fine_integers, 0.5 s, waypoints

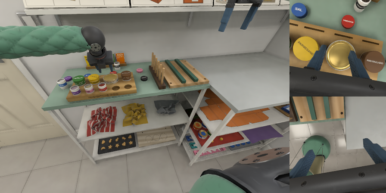R 506 -543 308, 0 0 -100, 0 -100 0, 110. L 734 -15 98, 49 -7 -87, -14 -99 0, 51. Base. Camera 138 -32 398, 70 -25 -67, -34 -94 0
50550,-54256,30835,-31404,0,49,11000,73424,-1549,9799,29980,-2065,7864,5109,0,0,0

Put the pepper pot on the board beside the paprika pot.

50507,-54244,30851,-31395,0,36,11000,91002,-9280,7395,29921,-2100,7984,5371,-16,-16,-1
